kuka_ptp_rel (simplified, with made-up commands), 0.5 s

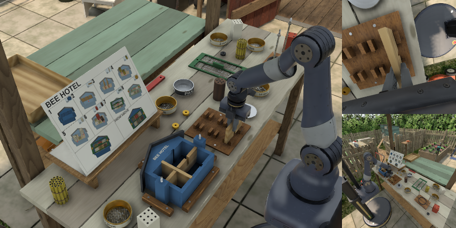R joints 14 26 107 0 47 79, 410 -84 79, 0 1 -100, -100 5 0, 11. Torso joints 509. Base. Camera 36 963 1139, 39 -62 -67, -85 -53 0

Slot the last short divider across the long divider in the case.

PTP_REL {A1 -5.40, A2 -8.33, A3 -3.83, A4 -0.14, A5 12.08, A6 -7.89}
GRIP(6.2)
